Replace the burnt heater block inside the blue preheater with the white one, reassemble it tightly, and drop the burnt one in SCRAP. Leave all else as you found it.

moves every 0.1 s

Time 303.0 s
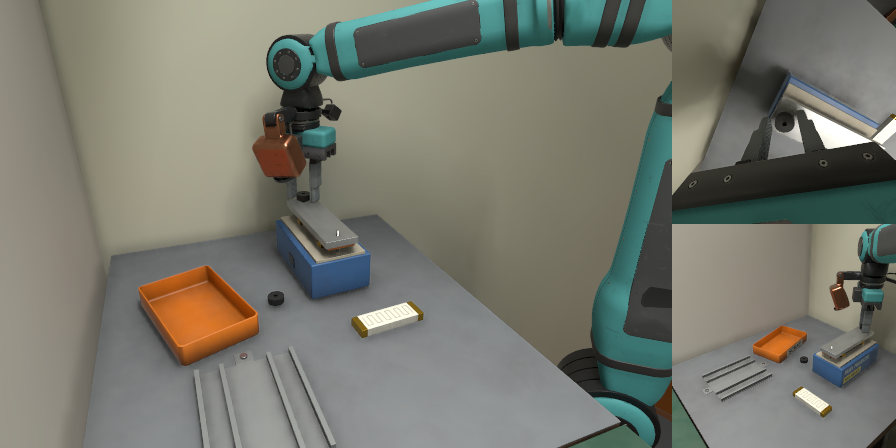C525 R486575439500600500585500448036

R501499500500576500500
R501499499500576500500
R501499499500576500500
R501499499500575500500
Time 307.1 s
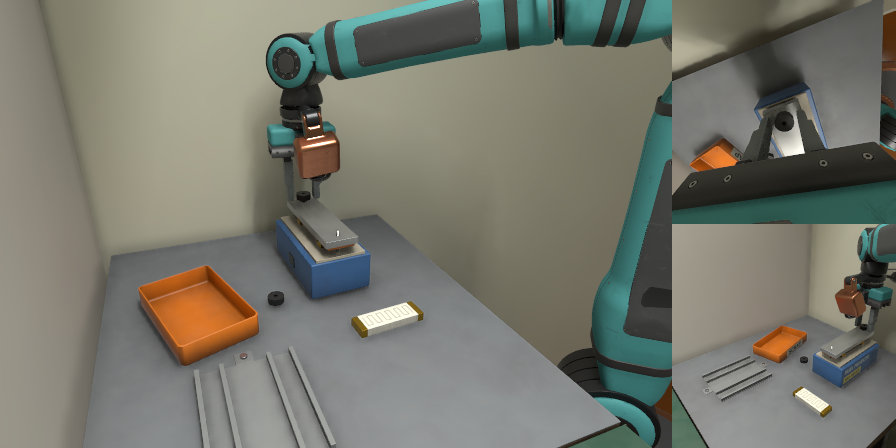C525 R486574439500600500599499517036

R501500500500575501500
R501499500500576501500
R501499500500576500500
R501499499500576500500
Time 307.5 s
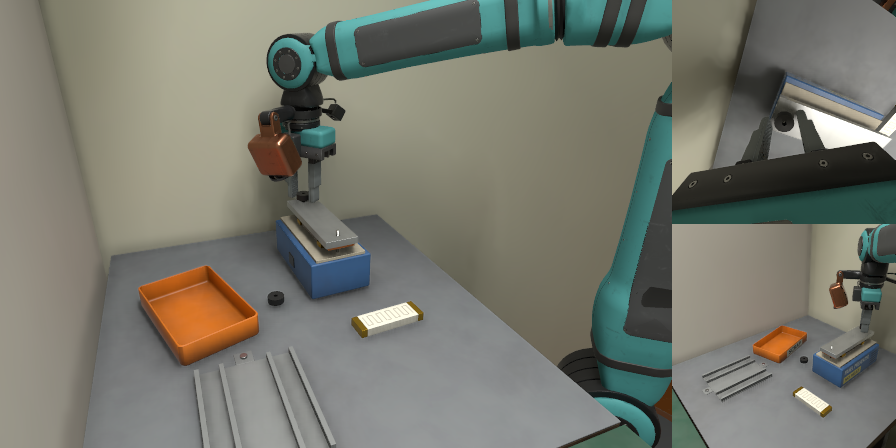C525 R486574439500600500585500448036

R501500499500575500500
R501499499500575501500
R501499499500575501500
R501499500500572500500
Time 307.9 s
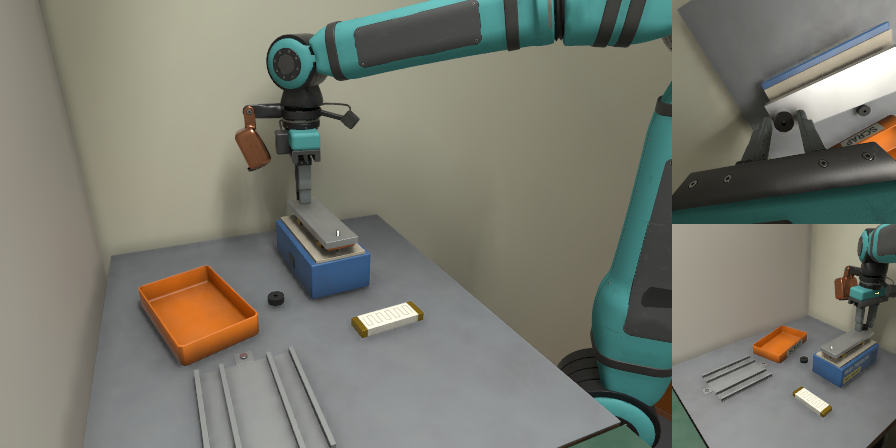C525 R486574439500600500510500401036

R501499500500553500500
hold
R501499499
hold
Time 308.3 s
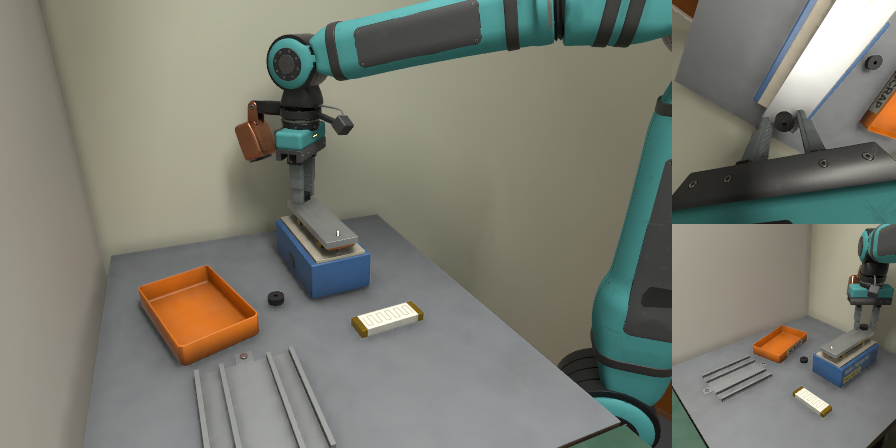C525 R486575439500600500465500406036

R501499499500501500500
hold
hold
R501499500500497500485
R501499500500491500500
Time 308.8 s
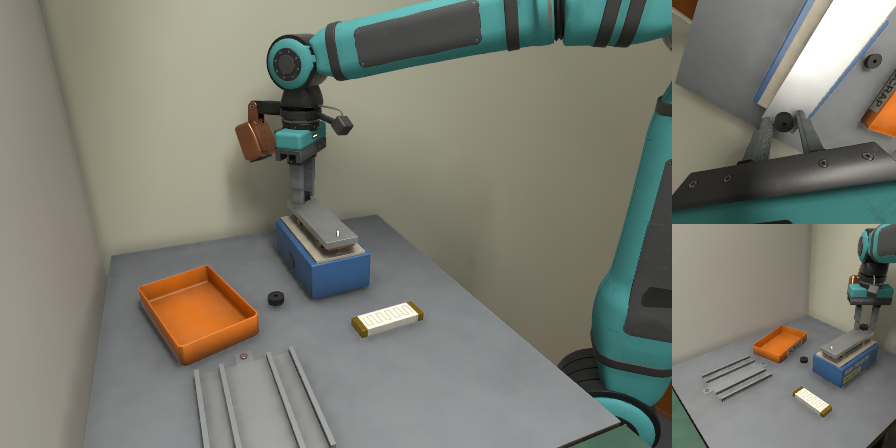C525 R486575439500600500464500407025

R501499500500475500500
R500498500500459500500
R500498500500446500495
R500498500500440500500
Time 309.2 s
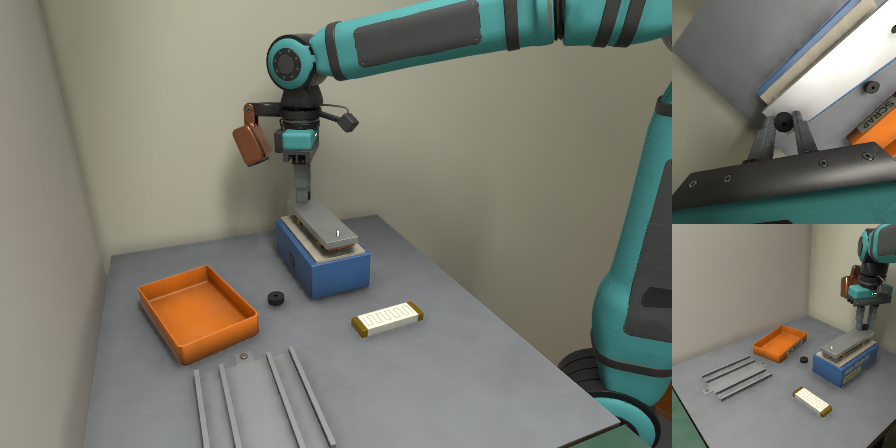C525 R486575439500600500499500400025

R500497499500437501500
R501497499500436501500
R501497499500436500500
R501498499500440500500
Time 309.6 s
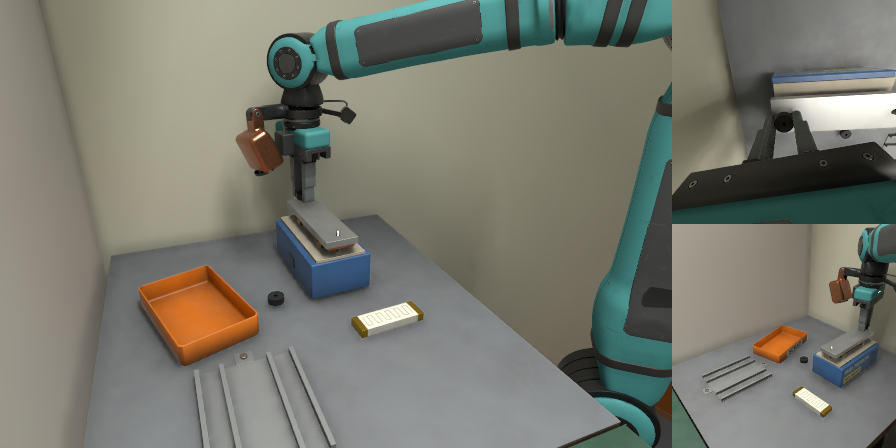C525 R486574439500600500556500417025

R501498499500456500500
R501499500
R501499500500489500500
hold
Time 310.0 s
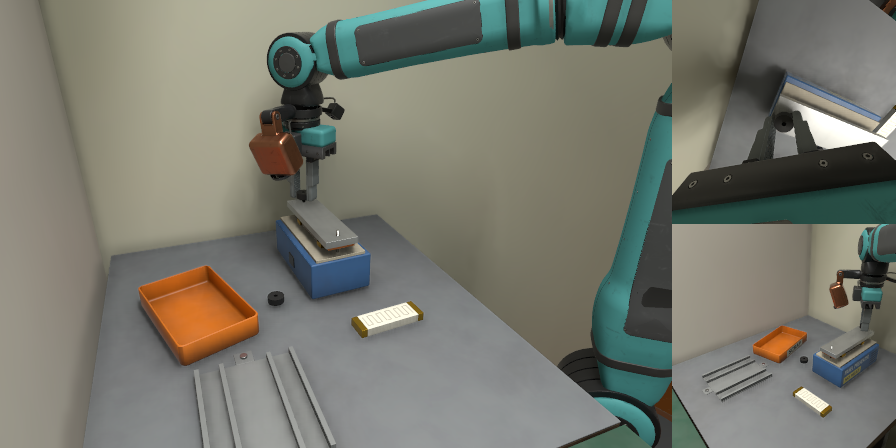C525 R486574439500600500587500451025

hold
hold
R500490498500502500500
R496482496500504500500
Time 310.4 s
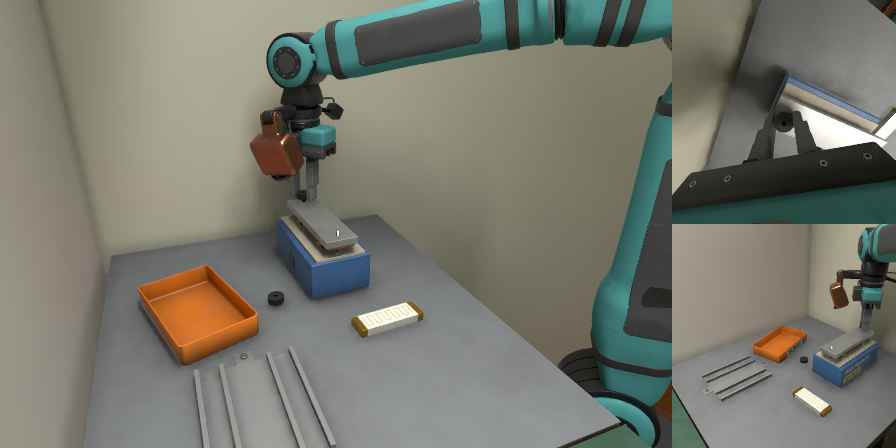C525 R486574439500600500588500452025

R484480488500511500500
R470487479500520500500
R457506471500534500500
R450527466500546500500
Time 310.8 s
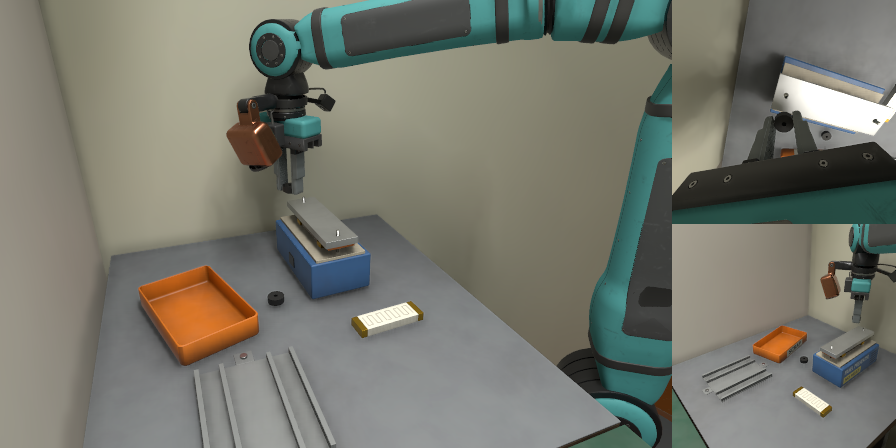C525 R478570434501600500577500437025

R455549468500554501500
R464563474500555501500
R477565482500547501500
R487560490500536501500
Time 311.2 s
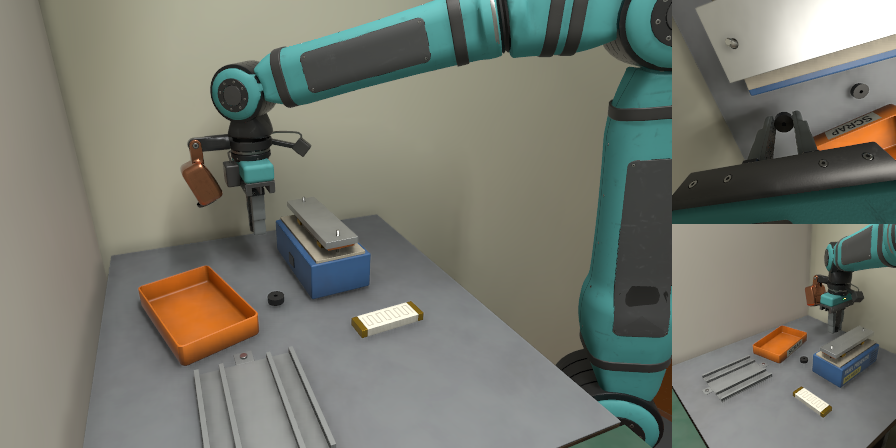C525 R466584426501600500537500407025

R494547495500523501500
R498533498
R500519499
hold
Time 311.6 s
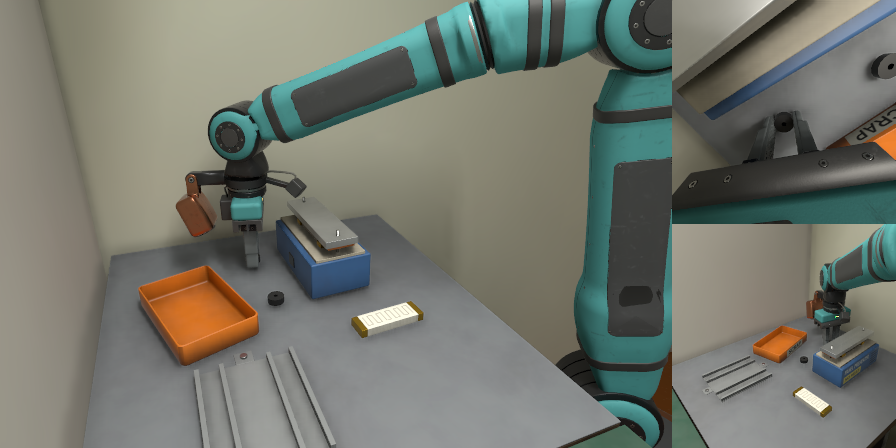C525 R464599424500600500512500401025

R501503500500501500500
hold
hold
hold
R501499500
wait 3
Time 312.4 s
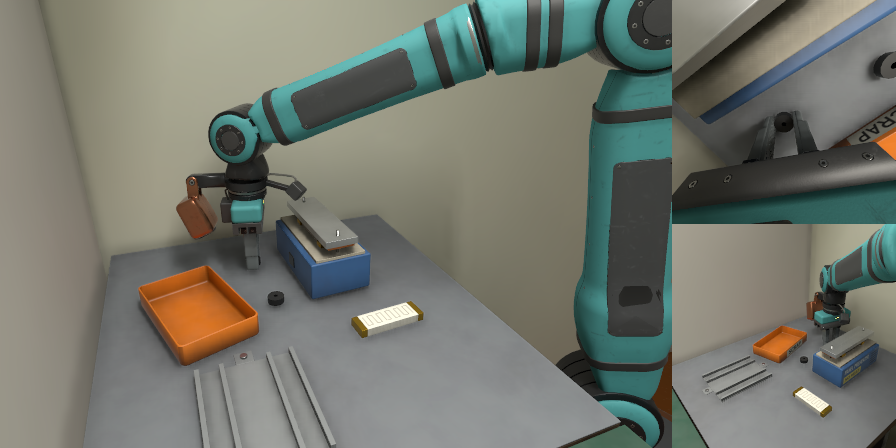C525 R464600424500600500511500401025

R501499500500500500540
R501499500500500500540
R501499500500500500534
hold
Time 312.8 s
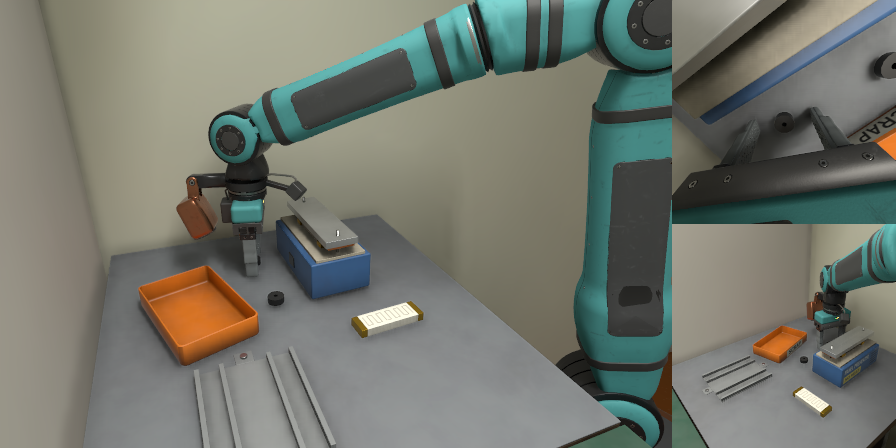C525 R464600424500600500511500401072

R501498499
R501489499
R501477499
R504457499500504503500
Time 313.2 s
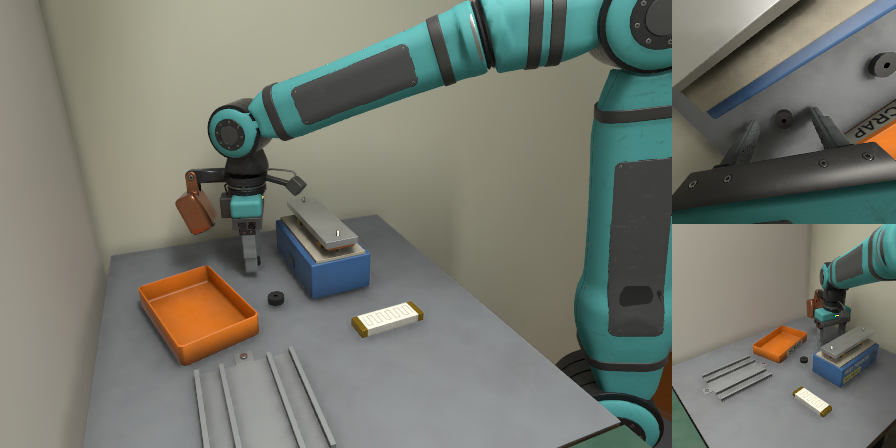C525 R464597424500600500511500401072

R507438499500511505500
R514428498501527513500
R522428497503543520500
R530440497506553524500
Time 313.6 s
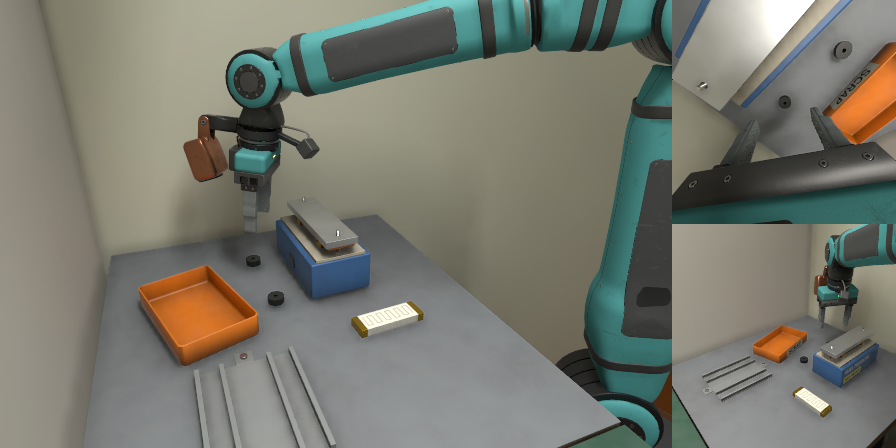C525 R467579423490599502488501401072

R537455498509555524500
R541471498511553522500
R546484498514551520500
R550494498515549518500
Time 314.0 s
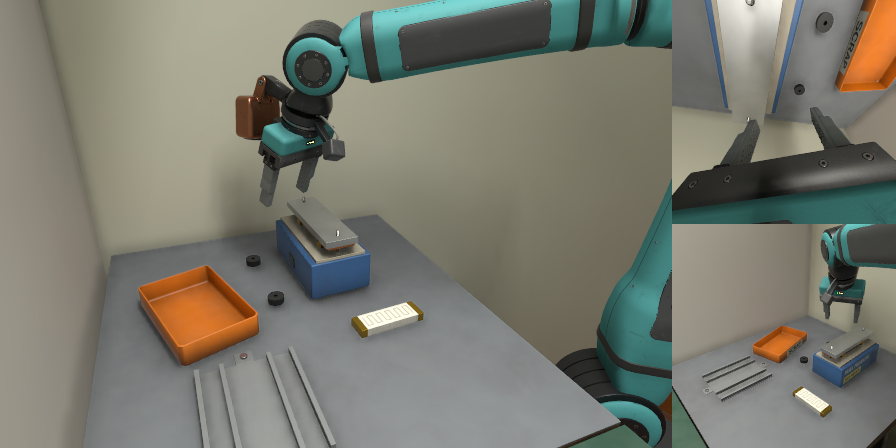C525 R479567423474593525435502424072

R547504499515542514500
R539511499512533510500
R526512499508521506500
hold
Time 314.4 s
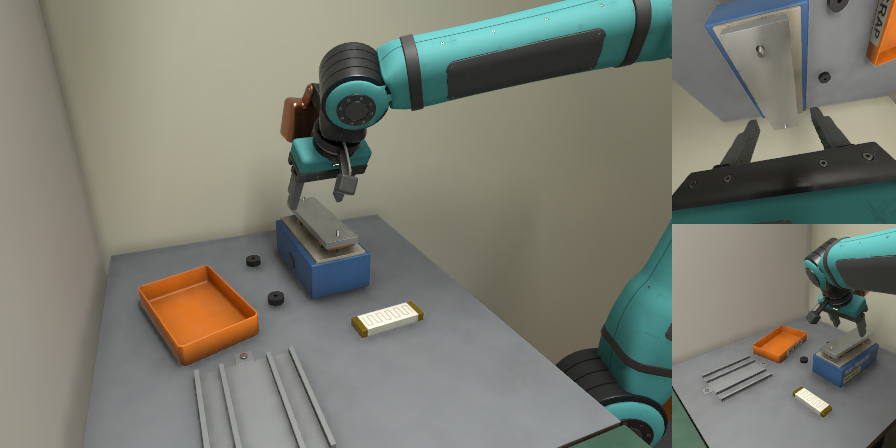C525 R492570422477584548410500457072

hold
R503501500
hold
hold
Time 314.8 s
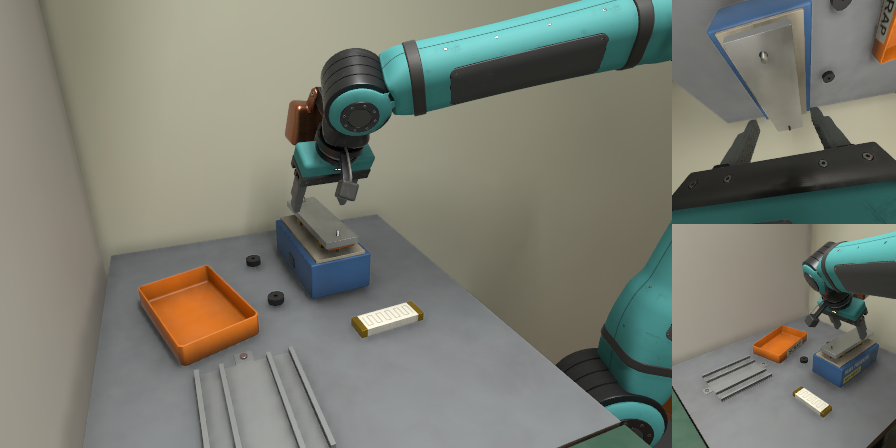C525 R493570422477584550409500459072

R501508500
R501517501
R501523501
R501521501
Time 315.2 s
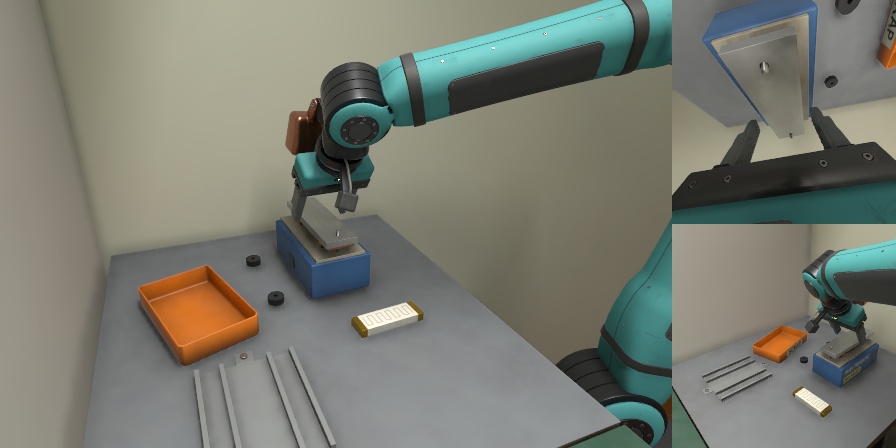C525 R493575422477584550409500459072

R501515500
hold
hold
hold
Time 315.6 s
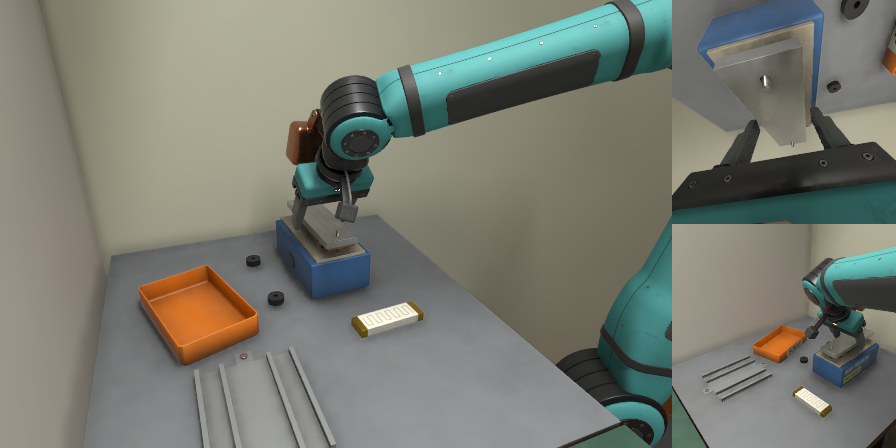C525 R493578422477584550409500459072

hold
R501499500500500500474
hold
hold
hold
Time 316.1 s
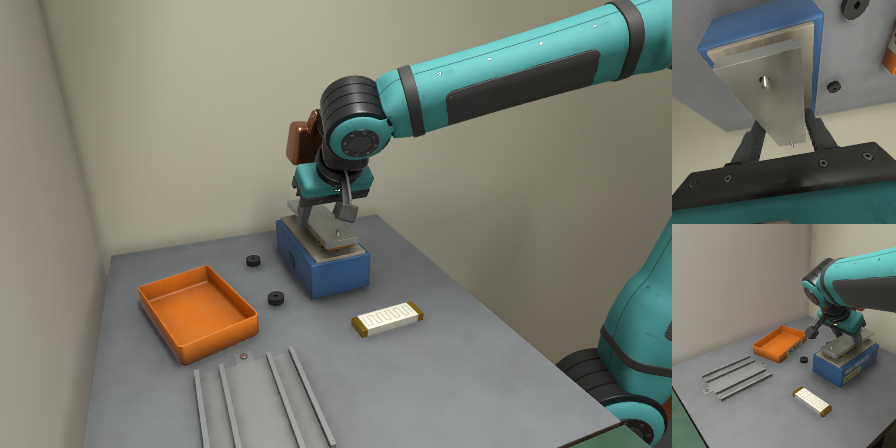C525 R493578422477584550409500459053

hold
R501499500500500500492
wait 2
R501491500
R501483500
R501475499500499500500
R500470494501497500500
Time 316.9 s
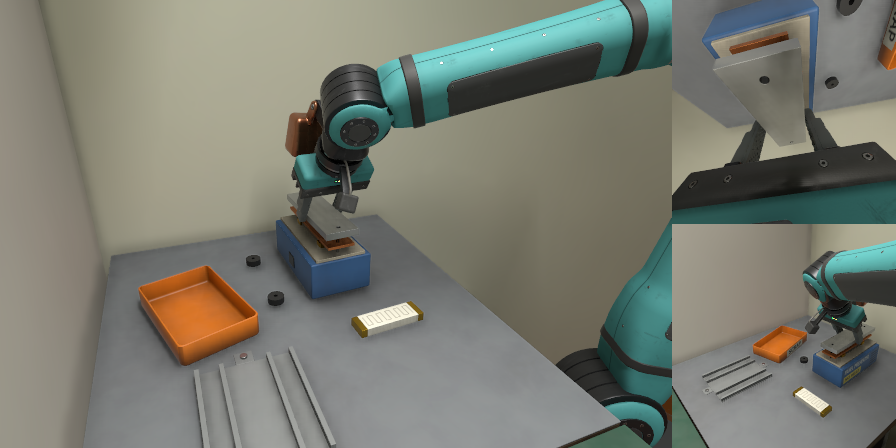C525 R493574422477584549409500458053

R498471480501492500500
R495473462500486500500
R492482442500478500500
R490492427500470500500
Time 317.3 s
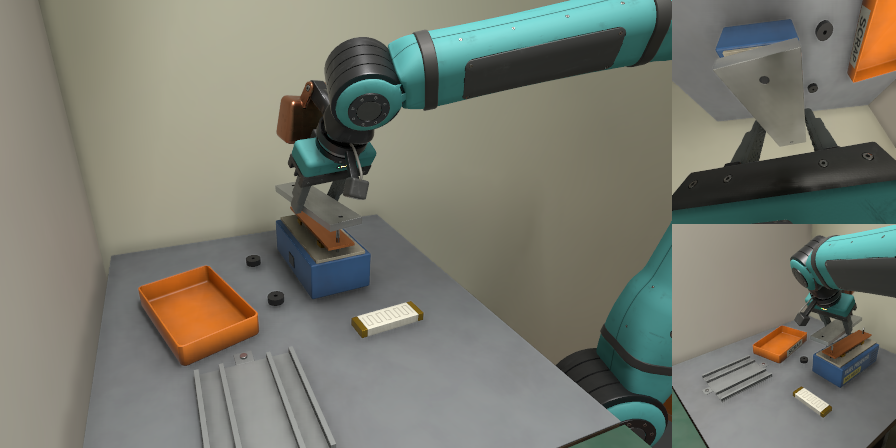C525 R491567411470584546417501445053

R489503417500463501500
R488511413499458501500
R489517411499455501500
R489520411499453500500
